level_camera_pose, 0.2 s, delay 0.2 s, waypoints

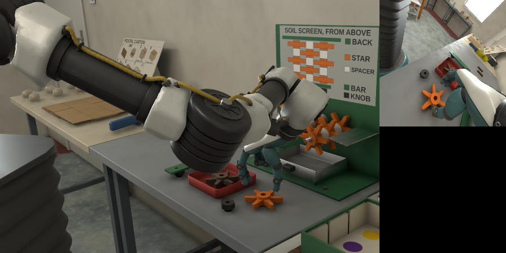R 127 426 903, 0 100 0, -76 0 66, 60, tips 15 9 124, 24 84 125, 6 84 125, -10 40 66, -22 39 59. Base. Camera 480, -2 30 95, 100 8 0
R532607476500600500424500566060t500500500i500500500m500500500r500500500l500500500 B500500500

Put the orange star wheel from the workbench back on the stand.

R532612476500600501424500565050t500506500i500495500m500495500r500500499l501500500
